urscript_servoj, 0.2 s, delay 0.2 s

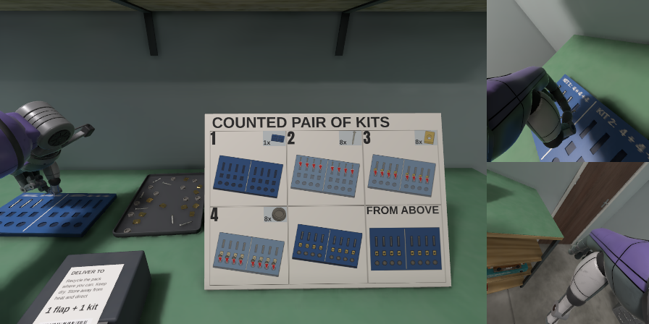R joints -52 62 134 130 106 -78 19, 332 -398 239, 17 0 -98, 98 0 17, 96, tips 15 -12 123, 21 106 124, 4 106 125, -13 107 122. L joints 126 118 -87 93 52 -93 91, 189 733 46, -1 2 -100, 46 -89 -3, 0, tips 18 -39 106, 19 -51 108, 6 -44 64, -10 -42 57. Torso joints 258. Base. Head 45 27. Camera 194 65 370, 63 63 -45, 71 -71 0
servoj([-0.9148, 1.0905, 2.3343, 2.2738, 1.8476, -1.3672, 0.3282]) # right
rq_move(0) # right
set_thumb([0.015, -0.012, 0.123]) # right
set_index([0.021, 0.106, 0.124]) # right
set_middle([0.004, 0.106, 0.125]) # right
set_ring([-0.013, 0.107, 0.122]) # right
servoj([2.1912, 2.0560, -1.5262, 1.6272, 0.9086, -1.6188, 1.5893]) # left
rq_move(255) # left
set_thumb([0.018, -0.039, 0.106]) # left
set_index([0.019, -0.051, 0.108]) # left
set_middle([0.006, -0.044, 0.064]) # left
set_ring([-0.010, -0.042, 0.057]) # left
set_torso([0.258])
set_base([0.000, 0.000, 0.0000])
set_head([0.7867, 0.4630])

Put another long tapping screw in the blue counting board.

servoj([-0.9148, 1.0933, 2.3424, 2.2695, 1.8507, -1.3733, 0.3283]) # right
servoj([2.1756, 1.9548, -1.5596, 1.4260, 0.9280, -1.7089, 1.7736]) # left
set_thumb([0.018, -0.042, 0.105]) # left
set_index([0.020, -0.048, 0.105]) # left
set_ring([-0.010, -0.041, 0.058]) # left
set_torso([0.256])
